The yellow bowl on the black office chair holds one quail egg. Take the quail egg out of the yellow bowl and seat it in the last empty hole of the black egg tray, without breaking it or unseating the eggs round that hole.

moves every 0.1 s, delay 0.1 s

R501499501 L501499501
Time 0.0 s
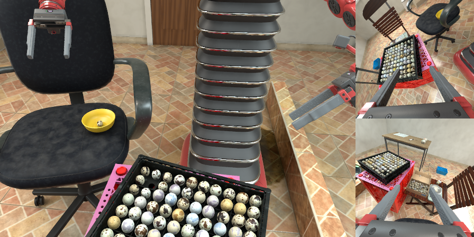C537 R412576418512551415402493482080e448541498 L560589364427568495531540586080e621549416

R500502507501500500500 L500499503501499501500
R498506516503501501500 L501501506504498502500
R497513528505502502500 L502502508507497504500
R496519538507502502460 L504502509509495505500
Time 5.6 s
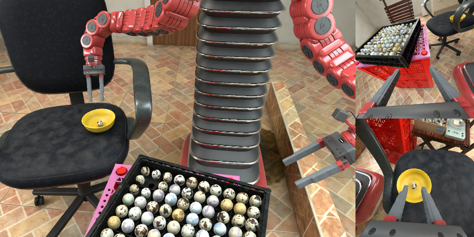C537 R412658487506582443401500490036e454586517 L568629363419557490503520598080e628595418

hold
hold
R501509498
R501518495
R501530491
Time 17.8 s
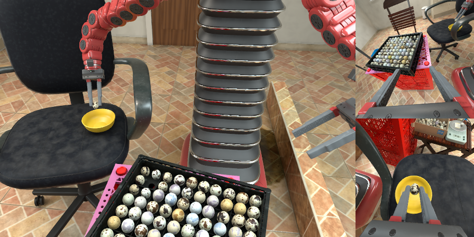C537 R413658478506582443401499489024e445571504 L568604363419557491503520598080e628571418

R495463475505490505500
R496456467506488506500
R498452461506486506500
R501451457507485507500e503484497 Le500499500
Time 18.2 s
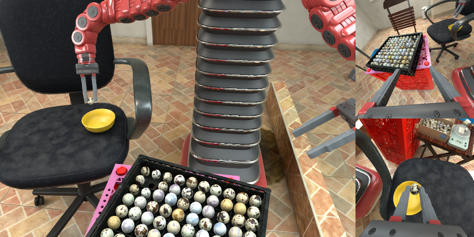C537 R412645470508587451403495476024e452566505 L568604363418557491503520598080e628571418

R502451455507484507500e497484491
R501451455507484509500e494487485
R501452455507483509500e489484478
R502454454507483510500e487482473
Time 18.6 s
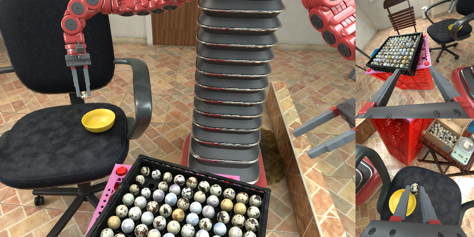C537 R413631456509591460409491460024e452562502 L568604363418557491503520598080e629571418

R505456452508482509500e486479468
R507460451508482510500
R510463450507481510500
R513466450507481511500
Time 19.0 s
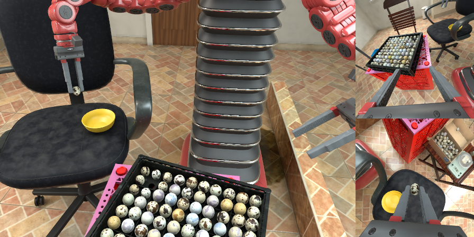C537 R414616440505596471421486441024e448555492 L568604363418557491503520598080e628571418

R515470450507481510500
R519474450507481511500
R521479451507481510500
R523482451506481511500
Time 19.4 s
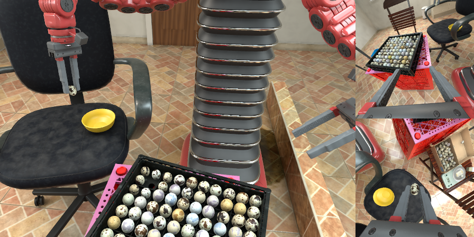C537 R419606422498598480439483423024e445549477 L568604363419557491503520598080e628571418

R525485452506481511500
R528488453506481512500
R530492454505481512500
R533495455505481512500
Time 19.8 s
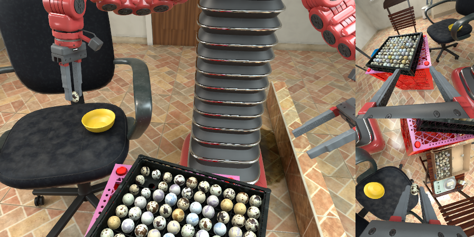C537 R428601403487598487463483409024e449545457 L568604363419557491503520598080e628571418

R535498456505481512500
R537501457505481512500
R539504458504481512500e532506457
R542507460504481513500e538513459
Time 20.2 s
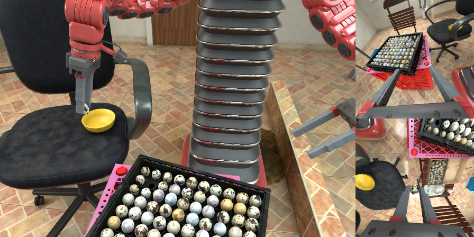C537 R439601390477597489484485402024e455545445 L568604363418557491503520598080e628571418

R544509461503481513500e541515461
R546511463503481513500e543514466
R547512465503481513500
R549514467503482513500
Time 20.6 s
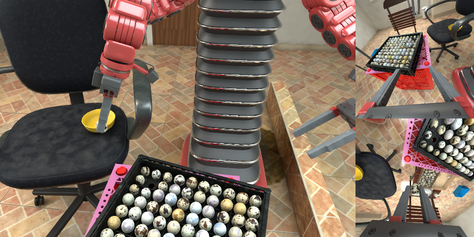C537 R453604375466593487509489401024e469549432 L568604363418557491503520598080e629571418

R550514469502482513500
R548514473502483512500
R543513479501485511500
R535510484501488509500
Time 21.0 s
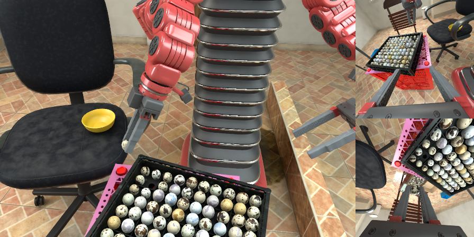C537 R470609364455587482531496405024e484553423 L568604363418557491503520598080e628571418

R527507488500491507500
R516503493e518508495
R508501497
hold
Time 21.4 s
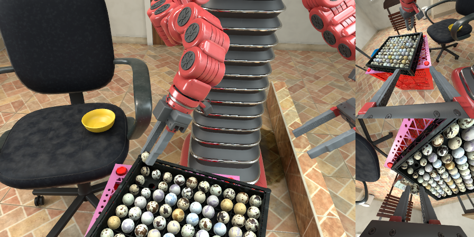C537 R480613359450583477542500409024e494556420 L568604363418557491503520598080e629571418

R501499501500499500500
hold
hold
R499507501
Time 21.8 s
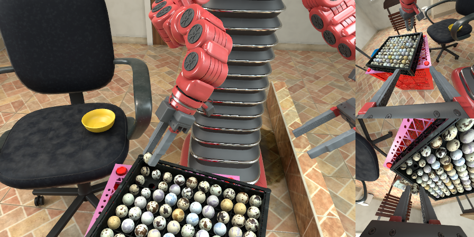C537 R481613359450583476543500410024e495556420 L568604363418557491503520598080e629571418

R498516501
R498523502
R498526503
R498527503
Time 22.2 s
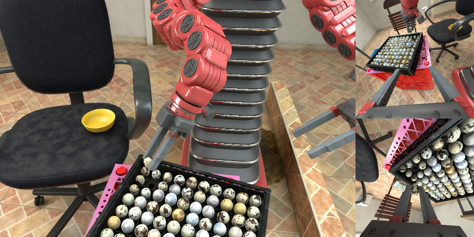C537 R481617359450583476543500410024e496558421 L568604363418557491503520598080e629571418

R499526502
R500524502
R500521502
R500517502
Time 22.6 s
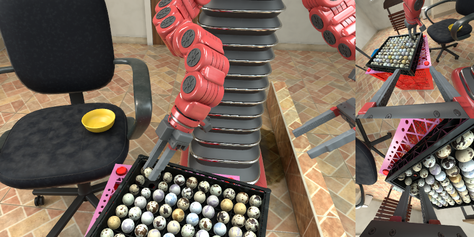C537 R480627359450583476543500410024e498563422 L568604363418557491503520598080e628571418

R500514502
R500511501
R500508500
hold
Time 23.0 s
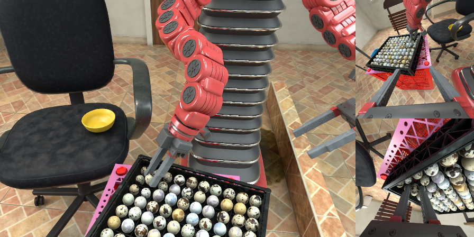C537 R480633360450583476543500410024e499566422 L568604363418557491503520598080e628571418

hold
R500499501
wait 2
R500499501500500500506
hold
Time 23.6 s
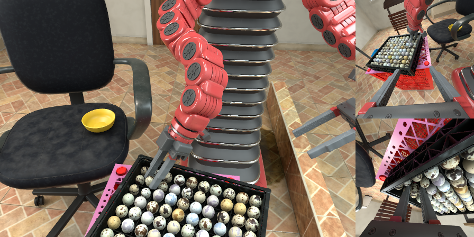C537 R480634359450583476543500410024e499567422 L568604363418557491503520598080e628571418

hold
hold
R500496501
R500492501
